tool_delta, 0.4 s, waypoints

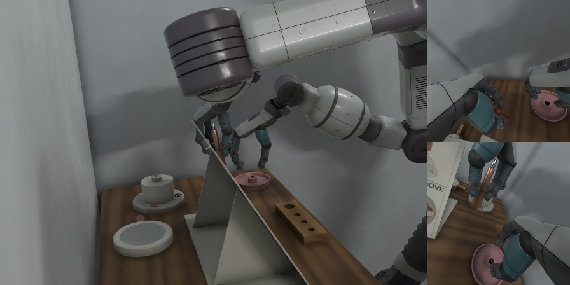R 86 482 1334, -1 100 1, -98 -1 20, 44, tips 21 26 153, 34 90 155, 9 90 154. L -10 397 1220, 13 99 1, 76 -10 -65, 16, tips 22 -38 153, 34 -75 154, 9 -75 155. Base. Camera 551, -2 29 96, 100 6 0

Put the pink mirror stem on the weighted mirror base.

R500499501500500500501t500500500i500501500m500500500 L436405472507497447485t501485496i499507498m500509497 B501500500
